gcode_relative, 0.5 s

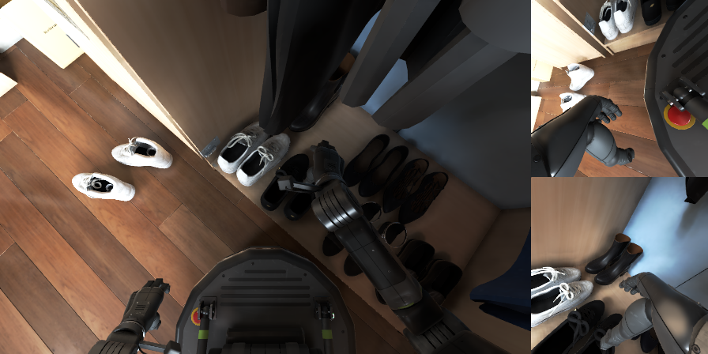R 486 -123 261, 13 13 -98, 95 -29 9, 95, tips 15 -8 124, 21 102 125, 4 102 125, -12 103 122, -28 101 104. L 113 287 170, -33 12 -94, -94 1 33, 63, tips 15 -8 124, 21 -86 125, 4 -86 125, -13 -86 122, -27 -88 110. Base. Head 0 46. Camera 312 0 869, 23 0 -97, 0 -100 0

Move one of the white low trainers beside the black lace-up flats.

T2 G91 G1 X0.0 Y0.0 Z0.0 A0.0 B0.0 C0.0 S63.4
M100 (base) 6.1 9.7 12.3
